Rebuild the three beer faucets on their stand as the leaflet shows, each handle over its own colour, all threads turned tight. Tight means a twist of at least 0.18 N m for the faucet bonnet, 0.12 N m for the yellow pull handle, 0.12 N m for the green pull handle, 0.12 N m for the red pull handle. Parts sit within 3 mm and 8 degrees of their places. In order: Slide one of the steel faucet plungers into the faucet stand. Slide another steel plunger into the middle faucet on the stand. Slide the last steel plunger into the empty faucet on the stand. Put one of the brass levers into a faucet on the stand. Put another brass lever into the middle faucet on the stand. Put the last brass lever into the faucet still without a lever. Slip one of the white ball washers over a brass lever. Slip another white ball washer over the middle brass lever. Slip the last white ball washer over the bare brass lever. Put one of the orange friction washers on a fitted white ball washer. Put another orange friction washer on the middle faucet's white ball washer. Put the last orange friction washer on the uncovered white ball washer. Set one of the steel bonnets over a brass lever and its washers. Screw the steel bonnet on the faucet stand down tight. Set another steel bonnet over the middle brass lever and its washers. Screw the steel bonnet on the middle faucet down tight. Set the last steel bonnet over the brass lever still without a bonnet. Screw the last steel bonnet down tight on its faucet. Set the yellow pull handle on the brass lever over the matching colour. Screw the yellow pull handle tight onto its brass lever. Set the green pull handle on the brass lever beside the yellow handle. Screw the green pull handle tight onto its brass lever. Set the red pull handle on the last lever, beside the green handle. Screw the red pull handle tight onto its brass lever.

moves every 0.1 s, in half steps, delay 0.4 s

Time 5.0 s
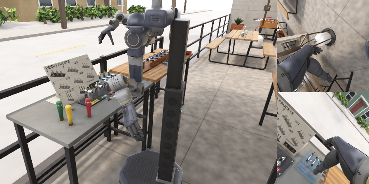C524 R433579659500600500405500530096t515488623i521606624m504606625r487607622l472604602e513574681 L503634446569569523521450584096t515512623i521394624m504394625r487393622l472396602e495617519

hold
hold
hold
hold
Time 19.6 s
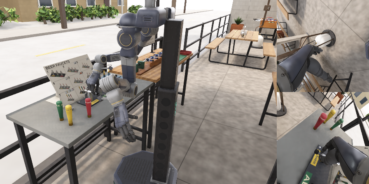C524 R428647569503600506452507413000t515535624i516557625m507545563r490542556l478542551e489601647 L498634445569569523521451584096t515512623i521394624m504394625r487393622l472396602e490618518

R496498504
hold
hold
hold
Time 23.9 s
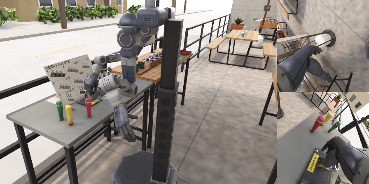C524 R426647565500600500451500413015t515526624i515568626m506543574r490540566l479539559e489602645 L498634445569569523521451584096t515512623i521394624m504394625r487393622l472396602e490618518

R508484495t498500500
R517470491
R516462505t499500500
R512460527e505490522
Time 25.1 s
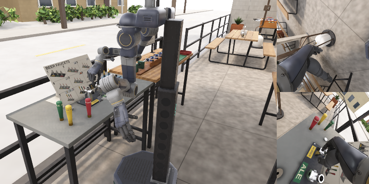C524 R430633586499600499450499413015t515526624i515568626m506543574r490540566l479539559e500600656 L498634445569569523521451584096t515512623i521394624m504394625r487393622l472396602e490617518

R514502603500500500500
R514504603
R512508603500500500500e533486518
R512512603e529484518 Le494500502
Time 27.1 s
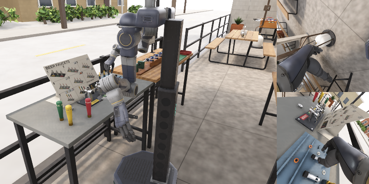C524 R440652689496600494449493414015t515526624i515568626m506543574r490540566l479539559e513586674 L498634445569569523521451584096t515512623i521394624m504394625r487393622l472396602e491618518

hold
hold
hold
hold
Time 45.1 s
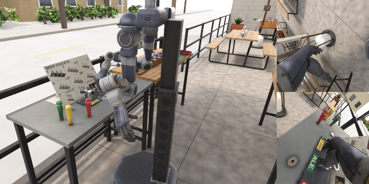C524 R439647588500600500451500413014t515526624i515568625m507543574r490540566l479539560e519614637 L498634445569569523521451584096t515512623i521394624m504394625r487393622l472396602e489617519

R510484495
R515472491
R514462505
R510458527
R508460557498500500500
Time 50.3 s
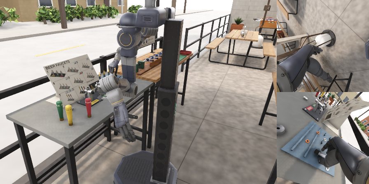C524 R447662703495600494448493415014t515526624i515568625m507543574r490540566l479539560e497581673 L498634445568569523521451584096t515512623i521394624m504394625r487393622l472396602e490618518

Rt500504500i500496500
Ri500496500
Rt500504500i500496500
Rt500504500i500496500
Rt500504500i500496500
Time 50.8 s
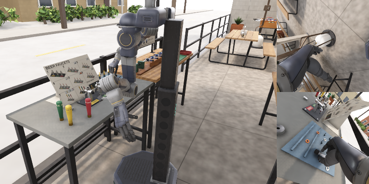C524 R447662703496600494448493415008t515531624i515564625m507543574r490540566l479539560e497581673 L498634445568569523521451584096t515512623i521394624m504394625r487393622l472396602e490618518

Rt500499500i501496500
Rt500501500i500498500
Rt501505499i501496499l500500499
Rt501511497i501493497m500500497r500500497l500500498
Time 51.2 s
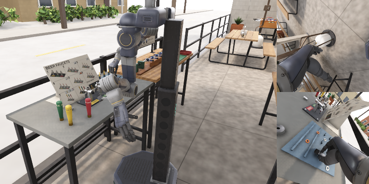C524 R447662703496600494448493415002t515534625i516559625m507543574r490540566l479539560e497581673 L498634445568569523521451584096t515512623i521394624m504394625r487393622l472396602e490618518

Rt501513496i502490496l501500497
Rm500500497r500500497
Ri502489496m500500497r500500497l501501497
Rm500500497r500500497
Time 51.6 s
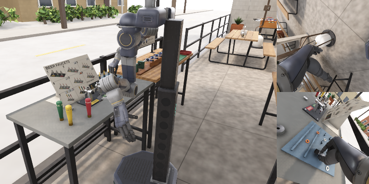C524 R447662703496600494448493415000t515535625i516558625m507543573r490540565l479539559e497581673 L498634445568569523521451584096t515512623i521394624m504394625r487393622l472396602e490618518

Rm500500497r500500497l500500498
Rm500500497r500501497l500500498
hold
Rm500500497r500501498l500501498
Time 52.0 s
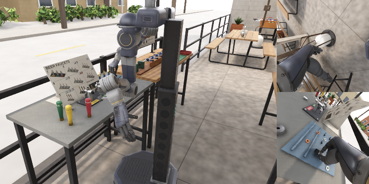C524 R447662703496600494448493415000t515536624i517558625m507543569r490540561l479540555e497581673 L498634445568569523521451584096t515512623i521394624m504394625r487393622l472396602e490618518

hold
Re492504494
Rm500501498r500501499l500501499
hold
hold
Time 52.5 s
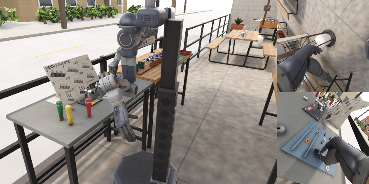C524 R447662703496600494448493415000t515536624i517558625m507543565r490541558l479540553e497581673 L498634445568569523521451584096t515512623i521394624m504394625r487393622l472396602e490618518

Ri501490497m500501499r499501499l500501499
hold
hold
hold
R500490498500498498500
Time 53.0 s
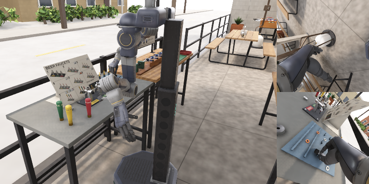C524 R447662703496600494448493415000t515536624i517557625m507544563r490542557l478541552e496581673 L498634445568569523521451584096t515512623i521394624m504394625r487393622l472396602e490618518

R500480498
R502474492
R509474481
R516476465
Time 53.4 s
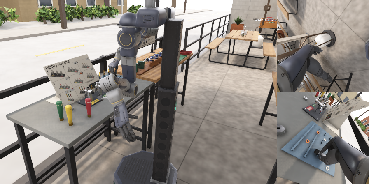C524 R447661703496600494448493415001t515536624i516558625m507545562r490542556l478542551e496581673 L498634445568569523521451584096t515512623i521394624m504394625r487393622l472396602e490618518

R519480449502498498500
R524480431
R527480416502500498500
R530482406504500498500
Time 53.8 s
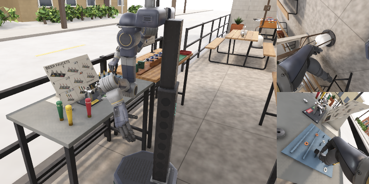C524 R448656700497600494449494414000t515536624i516558625m507545562r490542556l478542551e508589671 L498634445568569523521451584096t515512623i521394624m504394625r487393622l472396602e490618518

R532482402504498498500e554550431
R532482400502498498500
R532484398502498498500t503511496i502489496r500501500
R530486398502498498500
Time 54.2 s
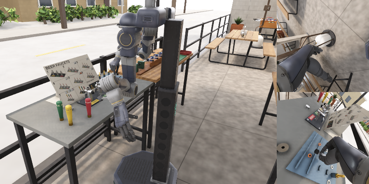C524 R454653685498600497449496414000t515536624i516558625m507545562r490542556l478542551e522603658 L498634445568569523521451584096t515512623i521394624m504394625r487393622l472396602e490618518

R528488398502498498500
R528490398502498496500
R526490397504498496500
R522488399504498498500
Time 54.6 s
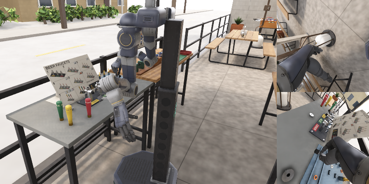C524 R461649662499600500450499414000t515536624i516558625m507545562r490543556l478542551e530613639 L498634445569569523521451584096t515512623i521394624m504394625r487393622l472396602e490618518

R518488401502498498500e448490344
R516494401502498496500e470474366
R514498403502496496500e493464383
R499498418502496496500e505468416
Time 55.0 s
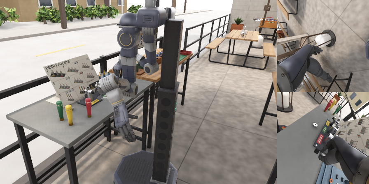C524 R467647640501600503450503413000t516536624i516558625m507545562r490543556l478542551e524617608 L498634445568569523521451584096t515512623i521394624m504394625r487393622l472396602e490618518

R482502439502498496500e509480456
R470504466
R466506494t501511497
R471506510500500500500
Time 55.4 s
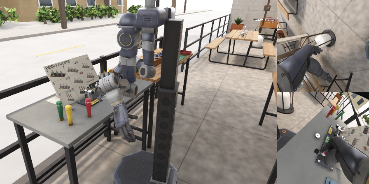C524 R469645619502600505451505413000t516536624i516558625m507545562r490543556l478542551e521611582 L497634444568569523521451584096t515512623i521394624m504394625r487393622l472396602e490617519

R481508513
R492506507
hold
R500498500
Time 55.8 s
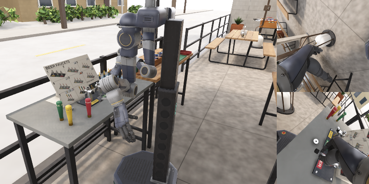C524 R462646613504600506452507413000t516536624i516558625m507545562r490543556l478542551e521612584 L497634444569569523521450584096t515512623i521394624m504394625r487393622l472396602e490617519

hold
hold
hold
hold
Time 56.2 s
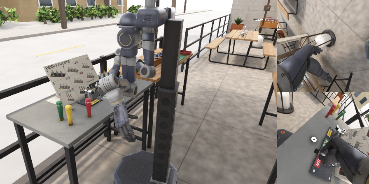C524 R460647614504600506452507413000t516536624i516558625m507545562r490543556l478542551e521613587 L498634445569569523521451584096t515512623i521394624m504394625r487393622l472396602e490617518

R504500502
hold
R504500502
hold
hold
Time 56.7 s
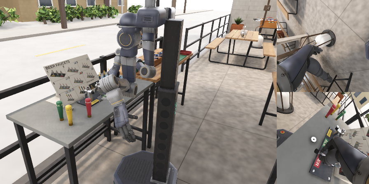C524 R460647614504600506452507413000t516536624i516558625m507545562r490543556l478542551e521613587 L498634445569569523521451584096t515512623i521394624m504394625r487393622l472396602e490617518

R496498502
R492498503502500500500
R492500505
R494500506
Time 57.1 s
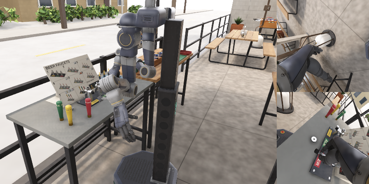C524 R460647615504600506452507413000t516536624i516558625m507545562r490543556l478542551e521613587 L498634445569569523521451584096t515512623i521394624m504394625r487393622l472396602e490617518

R496500504
R496498504
R496498504e507506518
Re509506521
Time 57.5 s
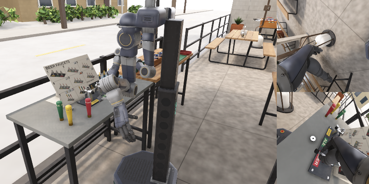C524 R458647615504600507452508413000t516536624i516558625m507545562r490543556l478542551e521614590 L498634445569569523521451584096t515512623i521394624m504394625r487393622l472396602e490617518

R500500502
hold
hold
hold
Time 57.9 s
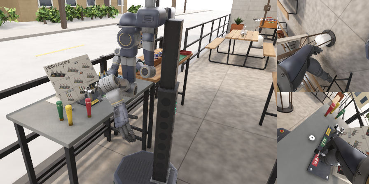C524 R457647616504600507452508413000t516536624i516558625m507545562r490543556l478542551e522615593 L497634445569569523521451584096t515512623i521394624m504394625r487393622l472396602e490617518

R496498502
R492498505
R489498509
R487500509e515510555
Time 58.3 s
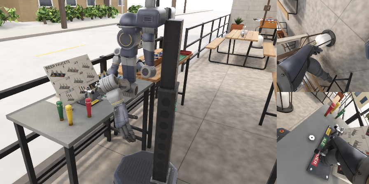C524 R457647616504600507452508413000t516536624i516558625m507545562r490543556l478542551e522615594 L498634445569569523521451584096t515512623i521394624m504394625r487393622l472396602e490617518

R487500509500500502500e520508565
R490498507
R492498505
hold
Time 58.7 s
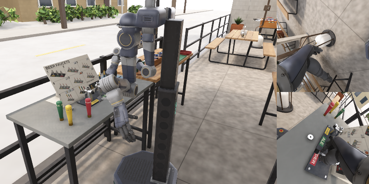C524 R454647617504600507452508413000t516536624i516558625m507545562r490543556l478542551e524617603 L497634445569569523521450584096t515512623i521394624m504394625r487393622l472396602e491618518

R498498500
hold
hold
hold
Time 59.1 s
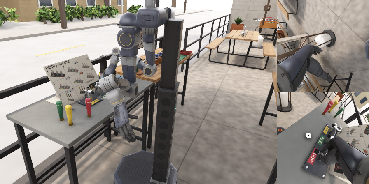C524 R452647619503600507452507413000t516536624i516558625m507545562r490543556l478542551e526618613 L498634445569569523521451584096t515512623i521394624m504394625r487393622l472396602e491618518

Rt500505498i500494498
Rt500501500i500499500
R502500500t500499500i500501500
Rt500498500i500503500
